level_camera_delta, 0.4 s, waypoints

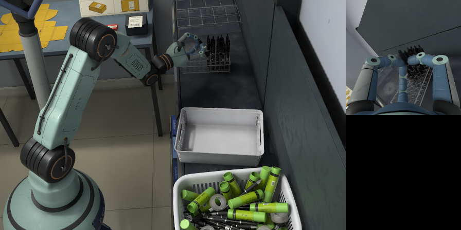R 36 853 1270, 81 -7 58, 34 86 -38, 6, tips 0 -7 132, 15 10 132, -8 3 130. Base. Camera 1012, -6 69 72, 100 8 0

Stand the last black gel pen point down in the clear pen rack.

R504498502484496510494t500505496i492493494m505500497 B500500500
